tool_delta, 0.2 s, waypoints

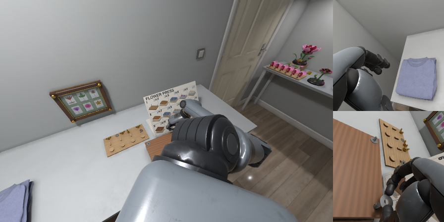R 51 676 513, 1 100 0, -100 1 2, 7, tips 17 29 108, 25 60 109, 6 45 65, -13 42 58. L -475 195 -78, 0 100 0, 94 0 -35, 96, tips 17 13 122, 29 -106 123, 6 -107 125, -18 -107 121. Base. Head -70 45. Camera 772, 0 70 71, 100 0 0

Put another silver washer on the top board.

R501499502500500500493t501504499i500496498m500500500r500499501 L500500500 B500500500 E501500
